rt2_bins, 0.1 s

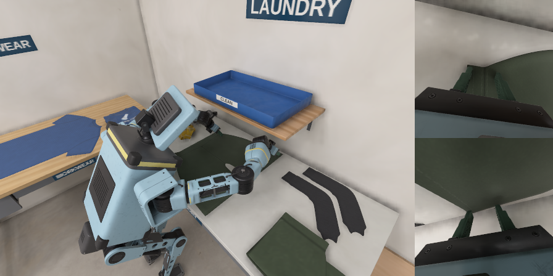R 815 -248 25, 71 1 -70, 0 100 1, 51. L 690 145 18, 57 -1 -82, -1 -100 1, 51. Base. Camera -60 -795 860, 46 66 -59, 80 -60 -6

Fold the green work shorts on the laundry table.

0 128 128 128 129 127 129 154 128 128 128 128 128 128 161 128 128 128
